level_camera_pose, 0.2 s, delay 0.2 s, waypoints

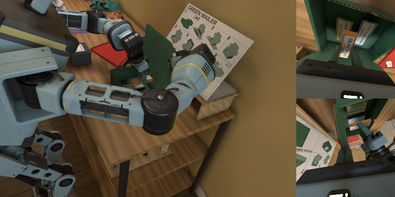R 157 526 844, -38 64 67, -87 0 -49, 2. L 48 634 883, 30 94 19, -51 -1 86, 32. Base. Camera 747, 8 65 76, 99 -12 0
R539632461462564567413500451002 L512658471530594519449499586032 B500500500

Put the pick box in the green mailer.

R539632461463564567413500451000 L514673467530594518450499586000
